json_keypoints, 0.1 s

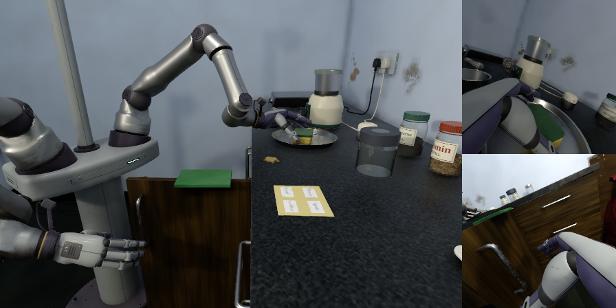R 392 -146 674, -12 84 -53, 99 15 2, 106, tips 16 -13 135, 28 115 137, 5 116 138, -18 116 134. L 635 439 881, 84 21 -49, 12 -97 -22, 106, tips 17 13 136, 28 -114 137, 5 -116 137, -18 -116 134. Camera 972 -436 1129, -56 75 -34, 81 59 -2
{"right": {"points": [406.8, -246.3, 737.7, 330.3, -155.2, 673.0, 454.4, -135.9, 675.3], "thumb": [16.3, -12.6, 135.4], "index": [28.4, 114.7, 137.3], "middle": [5.5, 115.9, 137.5], "ring": [-17.6, 115.9, 134.2]}, "left": {"points": [534.0, 413.4, 939.5, 643.0, 378.3, 867.2, 627.8, 500.0, 894.2], "thumb": [16.6, 12.5, 135.6], "index": [28.3, -114.3, 137.5], "middle": [5.5, -116.0, 137.5], "ring": [-17.6, -115.7, 133.7]}}

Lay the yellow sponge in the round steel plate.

{"right": {"points": [406.8, -246.4, 737.7, 330.3, -155.2, 673.0, 454.4, -136.0, 675.3], "thumb": [16.4, -12.7, 135.3], "index": [28.8, 115.0, 137.5], "middle": [5.5, 116.0, 137.4], "ring": [-18.0, 116.1, 134.2]}, "left": {"points": [531.5, 412.1, 962.7, 640.5, 376.9, 890.3, 625.3, 498.6, 917.3], "thumb": [16.6, 13.0, 135.5], "index": [28.5, -114.5, 137.5], "middle": [5.5, -116.5, 138.0], "ring": [-17.9, -116.3, 133.3]}}
